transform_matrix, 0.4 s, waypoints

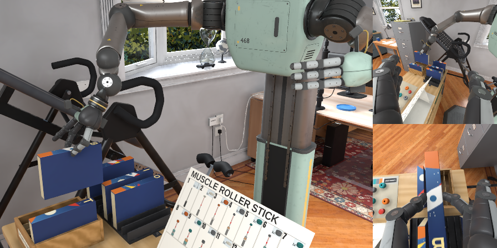R 668 -315 1045, 60 -10 -79, -14 -99 1, 23, tips 0 -21 144, 23 86 142, 0 19 146, -23 77 145. L 353 267 1318, 25 -95 -16, -97 -25 -5, 126, tips 0 76 145, 23 -74 147, 0 -74 147, -23 -74 147. Base. Camera 1181 652 1485, -69 -65 -33, -68 73 0
right matrix: 0.787 -0.140 0.600 0.668 -0.103 -0.990 -0.095 -0.315 0.608 0.013 -0.794 1.045; gripper: 0.023; thumb: 0.000 -0.021 0.144; index: 0.023 0.086 0.142; middle: 0.000 0.019 0.146; ring: -0.023 0.077 0.145
left matrix: -0.006 -0.967 0.253 0.353 -0.167 -0.248 -0.954 0.267 0.986 -0.048 -0.160 1.318; gripper: 0.126; thumb: 0.000 0.076 0.145; index: 0.023 -0.074 0.147; middle: 0.000 -0.074 0.147; ring: -0.023 -0.074 0.147
base: 0.000 0.000 0.000

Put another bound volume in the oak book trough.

right matrix: 0.763 -0.140 0.631 0.722 -0.099 -0.990 -0.099 -0.325 0.639 0.013 -0.769 1.014; gripper: 0.008; thumb: 0.000 0.009 0.129; index: 0.023 0.089 0.140; middle: 0.000 -0.025 0.118
left matrix: -0.007 -0.968 0.252 0.354 -0.167 -0.248 -0.954 0.269 0.986 -0.049 -0.159 1.318
